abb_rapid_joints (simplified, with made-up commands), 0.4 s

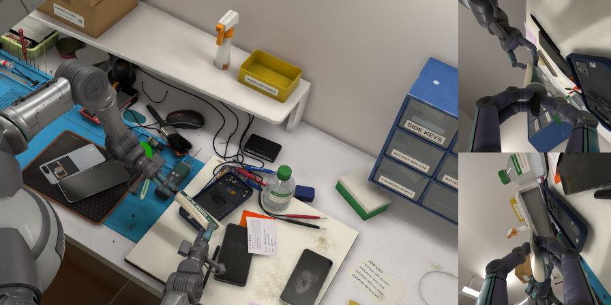R joints 49 10 102 59 32 -15 35, 452 86 93, 57 82 -5, -25 11 -96, 4, tips 0 -8 95, 8 6 96, -8 9 97. L joints 103 35 7 88 86 -65 154, 402 178 113, 55 -81 -20, 43 48 -76, 6, tips 0 10 84, 8 -7 85, -8 -6 85. Torso joints 313. Camera 66 -696 1295, 31 60 -74, 94 -31 13
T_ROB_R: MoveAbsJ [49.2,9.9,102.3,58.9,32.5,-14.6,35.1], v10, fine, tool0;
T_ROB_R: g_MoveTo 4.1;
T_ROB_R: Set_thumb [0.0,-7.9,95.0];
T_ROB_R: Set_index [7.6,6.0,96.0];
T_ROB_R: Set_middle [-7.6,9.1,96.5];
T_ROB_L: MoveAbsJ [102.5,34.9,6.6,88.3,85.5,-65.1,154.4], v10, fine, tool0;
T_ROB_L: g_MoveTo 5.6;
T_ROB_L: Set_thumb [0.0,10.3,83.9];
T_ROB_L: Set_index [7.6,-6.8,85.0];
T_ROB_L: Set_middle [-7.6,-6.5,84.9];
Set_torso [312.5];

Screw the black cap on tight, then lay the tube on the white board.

T_ROB_R: MoveAbsJ [49.2,9.9,102.3,59.0,32.5,-14.5,35.2], v10, fine, tool0;
T_ROB_R: g_MoveTo 0.0;
T_ROB_R: Set_thumb [0.0,18.2,75.0];
T_ROB_R: Set_index [7.6,-16.6,80.4];
T_ROB_R: Set_middle [-7.6,-15.0,81.4];
T_ROB_L: MoveAbsJ [102.8,35.4,7.1,88.3,84.9,-64.7,110.5], v10, fine, tool0;
T_ROB_L: g_MoveTo 0.0;
T_ROB_L: Set_thumb [0.0,3.5,79.7];
T_ROB_L: Set_index [7.6,-0.9,81.3];
T_ROB_L: Set_middle [-7.6,-1.1,81.6];
